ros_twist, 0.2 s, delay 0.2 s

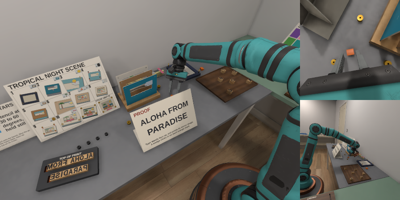R 686 -21 44, -22 38 -90, 86 51 0, 36. Base. Camera 253 432 632, 57 -37 -73, -59 -80 -6

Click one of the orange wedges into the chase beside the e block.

twist: {linear: {x: -0.004, y: 0.006, z: -0.023}, angular: {x: 0.00, y: 0.00, z: 0.00}}
gripper: {position: 0.036}
cmd_vel: {linear: {x: 0.000, y: 0.000}, angular: {z: 0.00}}
